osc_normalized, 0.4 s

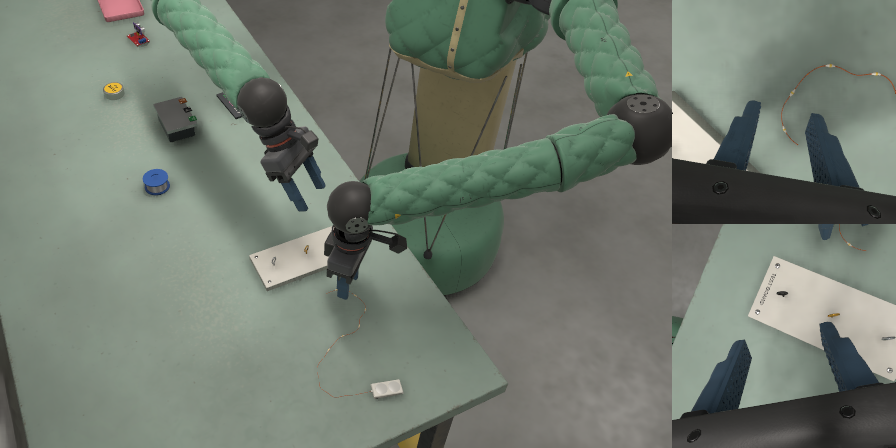R 790 13 917, -2 47 -88, 100 4 0, 60. L 880 152 828, 0 0 -100, 99 14 0, 40. Camera 1602 509 1876, -59 -32 -74, -50 87 3

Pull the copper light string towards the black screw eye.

[-0.004, -0.002, 0.009, 0.000, 0.000, 0.000, -0.09, 0.007, -0.014, -0.002, 0.000, 0.000, 0.000, 0.27]
